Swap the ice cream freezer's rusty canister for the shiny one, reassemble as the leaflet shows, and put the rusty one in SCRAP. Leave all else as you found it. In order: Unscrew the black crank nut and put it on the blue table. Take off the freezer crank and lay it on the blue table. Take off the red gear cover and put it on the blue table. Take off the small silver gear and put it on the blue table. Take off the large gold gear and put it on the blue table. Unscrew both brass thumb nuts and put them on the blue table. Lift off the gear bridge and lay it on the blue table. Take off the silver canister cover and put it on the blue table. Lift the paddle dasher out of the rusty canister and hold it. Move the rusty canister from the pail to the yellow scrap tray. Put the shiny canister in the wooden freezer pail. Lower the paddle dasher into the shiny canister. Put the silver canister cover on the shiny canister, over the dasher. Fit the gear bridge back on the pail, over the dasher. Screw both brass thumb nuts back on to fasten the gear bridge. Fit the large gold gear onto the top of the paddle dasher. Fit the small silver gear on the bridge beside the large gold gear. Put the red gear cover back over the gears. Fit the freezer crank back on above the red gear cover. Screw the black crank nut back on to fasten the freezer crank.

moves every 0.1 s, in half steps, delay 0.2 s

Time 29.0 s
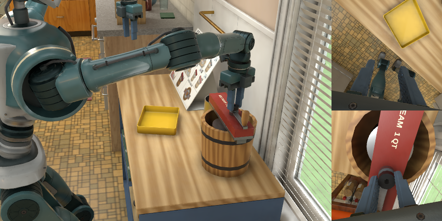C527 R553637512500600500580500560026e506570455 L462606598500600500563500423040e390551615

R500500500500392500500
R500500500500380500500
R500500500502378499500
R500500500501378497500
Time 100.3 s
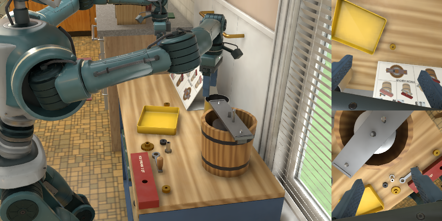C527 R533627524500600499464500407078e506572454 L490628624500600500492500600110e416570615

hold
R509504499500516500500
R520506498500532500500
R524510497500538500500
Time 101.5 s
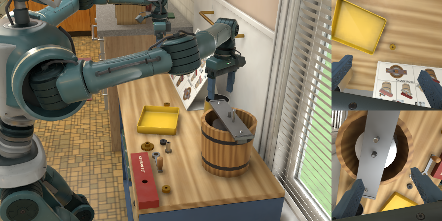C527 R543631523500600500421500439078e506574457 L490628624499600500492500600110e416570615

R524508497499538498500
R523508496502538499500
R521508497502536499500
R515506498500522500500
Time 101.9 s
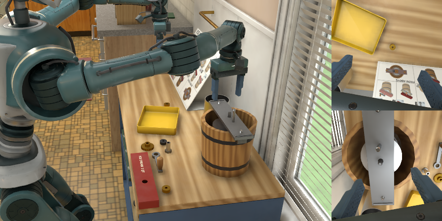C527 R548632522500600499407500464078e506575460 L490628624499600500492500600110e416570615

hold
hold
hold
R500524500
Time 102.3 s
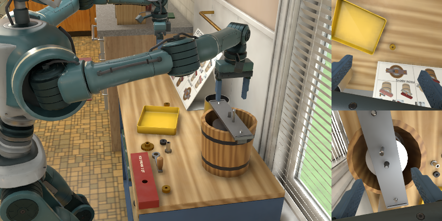C527 R551634522500600500402500480078e506577461 L490628624499600500492500600110e416570615

R500550500
R501570497
R501570497
R499558498
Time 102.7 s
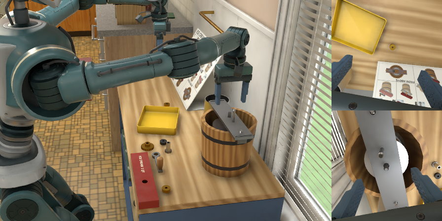C527 R551638522500600499402500480078e507579461 L490628624499600500492500600110e416570615

R500542500
R500522500
hold
hold
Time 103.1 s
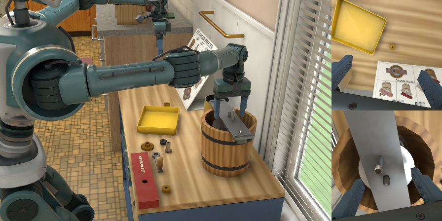C527 R551651521500600500402500480078e507585461 L490628624499600500492500600110e416570615

R500500500500500500460
R500500500500500500460
R498500501500498500460
R498500501500498500460
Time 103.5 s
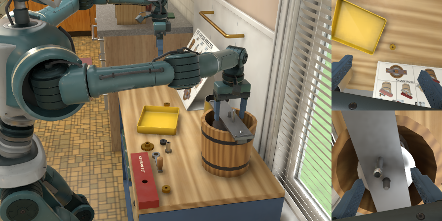C527 R551652521500600500402500480073e507585461 L490628624499600500492500600110e416570615

R500500500500500500490
R500500500500500500490
R500500500500500500490
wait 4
R500476500e498480501
R497452499
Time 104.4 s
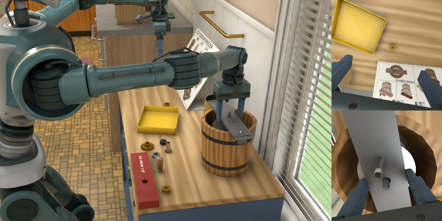C527 R551652521500600499402500479062e507585461 L490628624499600500492500600110e416570615

R483430491
R463430477
R438454462500502500500
R416486448
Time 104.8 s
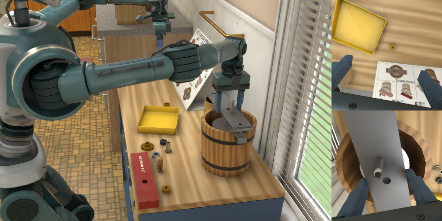C527 R549642520500600499402500479062e507580459 L490628624499600500492500600110e416570615

R406514439501502502500
R407528441501502502500
R413544447e492504435
R423560453498502501500e493510449
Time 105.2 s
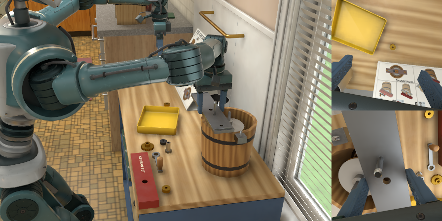C527 R532641509501600500402501481062e507574442 L490628624499600500492500600110e416570615

R440580461
R456596473
R470606481
R478606487
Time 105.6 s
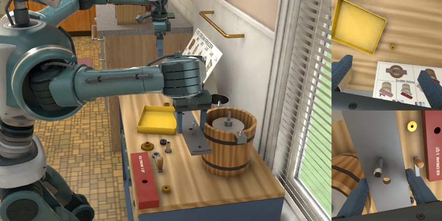C527 R517655501501600500402501482062e505577430 L490628624499600500492500600110e416570615

R482608490e507546517
R487606494e509550523
R494600497500502500500e506548529
R499590498
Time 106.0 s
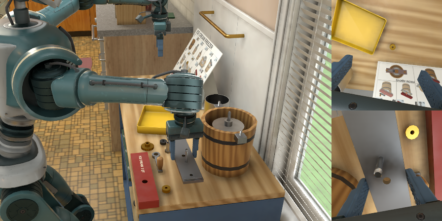C527 R512679498500600499402500482062e507587432 L490628624499600500492500600110e416570615

R503564501
R500540500
R500516500
hold
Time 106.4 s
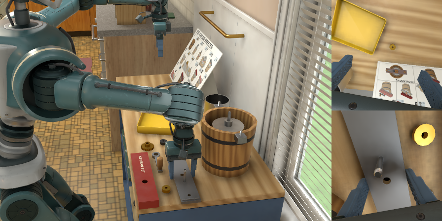C527 R512696498500600499402500483062e508597437 L490628624499600500492500600110e416571615

hold
R500504500500500500516
hold
hold
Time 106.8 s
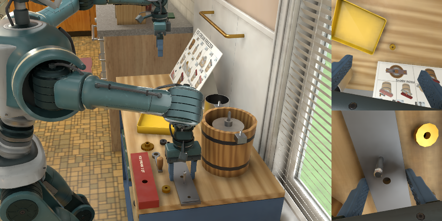C527 R512697498500600499402500483062e508598437 L490628624499600500492500600110e416571615

hold
R499494498
R500466500
R504432502500500500493
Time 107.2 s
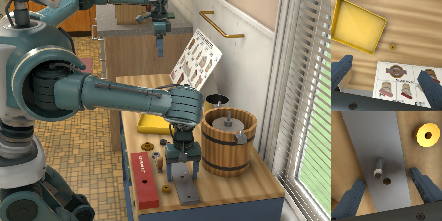C527 R512697498500600499402500482078e508598437 L490628624499600500492500600110e416571615

R506404503
R508392505500500500488e496442477
R511388507e494440482
R512388509500498500495
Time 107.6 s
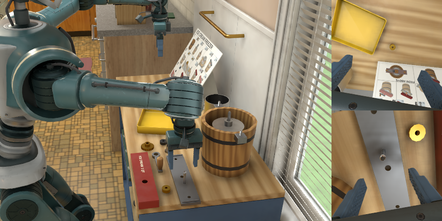C527 R513682498501600500402501483067e507592434 L490628624499600500492500600110e416571615

R515388510
R522390513498500501496
R541408527498500501500
R564428541500498500495
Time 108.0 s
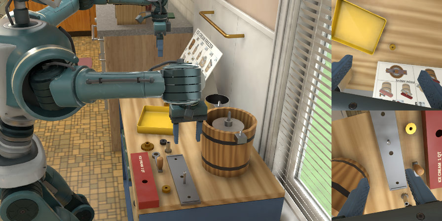C527 R516658500501600500402501482057e506581430 L490628624499600500492500600110e416570615

R581448550
R588460555500498500495e507490570
R593468559
R593470559499498498497
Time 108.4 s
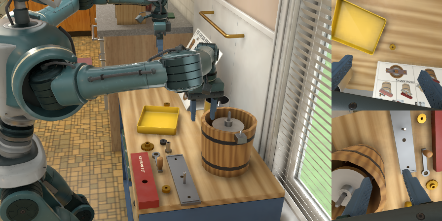C527 R530644508500600500402500481048e506576436 L490628624499600500492500600110e416570615

R583478551
R568484541
R539492523
hold
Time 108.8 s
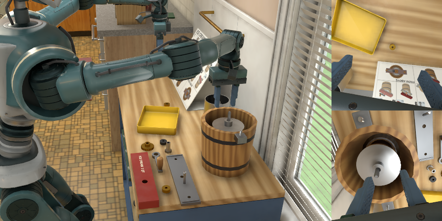C527 R548638519499600499402499480044e507576455 L490628624499600500492500600110e416570615

hold
hold
hold
hold
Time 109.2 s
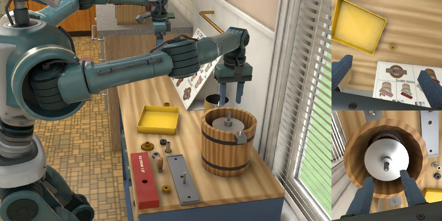C527 R551637521500600499402500480044e507578461 L490628624499600500492500600110e416570615

R502526499
R502554499
R499574498
R500574500
R499562498
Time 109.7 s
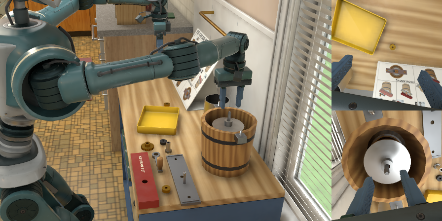C527 R551642521500600499402500480044e507580461 L490628624499600500492500600110e416570615

R500544500
R500522500
R500508500
R500500500
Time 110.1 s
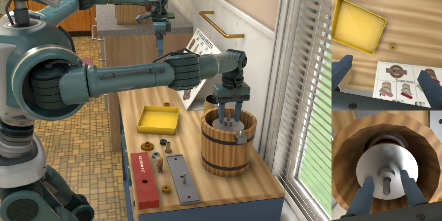C527 R551655521500600499402500480044e508587462 L490628624499600500492500600110e416570615

R500500500500500500460
R500500500500500500460
R500500500500500500460
R500500500500500500466
hold
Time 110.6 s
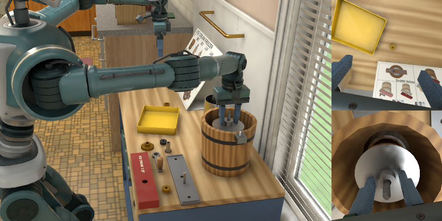C527 R551656521500600499402500480034e508587462 L490628624499600500492500600110e416570615

hold
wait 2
R500476500
R500452500
R500428500
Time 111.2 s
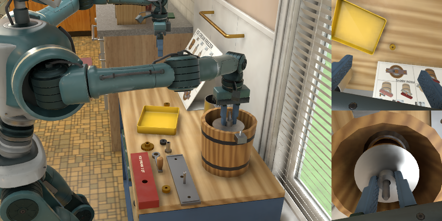C527 R551656521500600499402500480027e508587462 L490628624499600500492500600110e416570615

R498422501501498502500
R492424507500490500500
R485438514500480500500
R474460522500470500500e494474510
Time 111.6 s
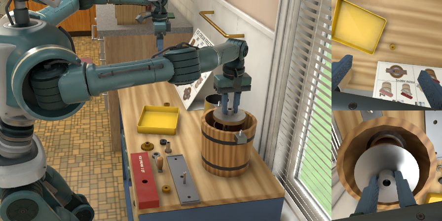C527 R551643521500600500402500479027e507581461 L490628624499600500492500600110e416570615

R467480531500466500500
R458492539500464500500
R454498544500462500500
R450502546500460500500
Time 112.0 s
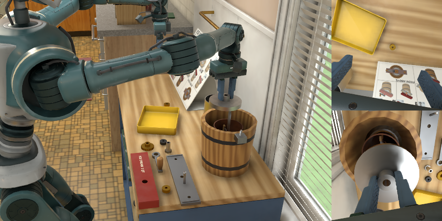C527 R546634525501600500408500461027e506576462 L490628624499600500492500600110e416570615

R452506545500462500500
R451508543500462500500
R454510541501462502500
R456514540501464502500
